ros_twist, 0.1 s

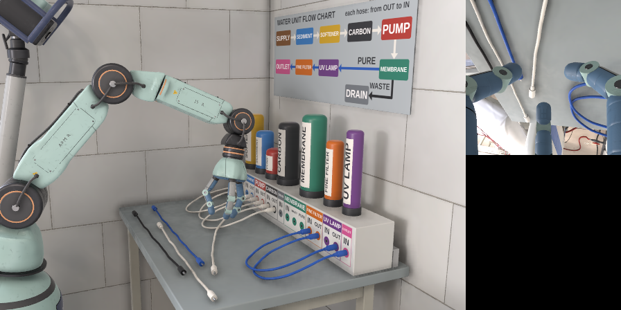R 469 -117 112, -24 -14 -96, 75 -66 -9, 51, tips 0 -33 147, 29 17 147, -29 17 147. Base. Camera 4 -1270 523, 39 90 -20, 92 -39 0

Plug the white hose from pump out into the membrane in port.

twist: {linear: {x: -0.127, y: -0.186, z: -0.072}, angular: {x: -0.56, y: 0.27, z: 0.87}}
gripper: {position: 0.050}
thumb: {thumb_x: 0.000, thumb_y: 0.000, thumb_z: 0.000}
index: {index_x: 0.000, index_y: 0.000, index_z: 0.000}
middle: {middle_x: 0.000, middle_y: 0.000, middle_z: 0.000}
cmd_vel: {linear: {x: 0.000, y: 0.000}, angular: {z: 0.00}}
